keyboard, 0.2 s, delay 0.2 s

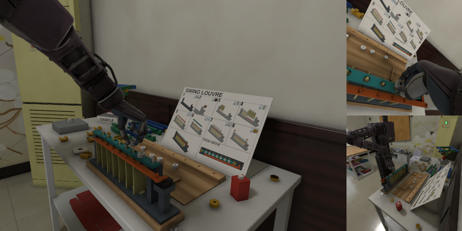R -103 199 531, 0 100 0, 92 0 38, 10, tips 13 27 104, 20 53 105, 5 45 105, -9 36 47, -18 36 43. Base. Camera 1143, 1 23 97, 100 -2 0

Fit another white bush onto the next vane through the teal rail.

> d1 s3 x10
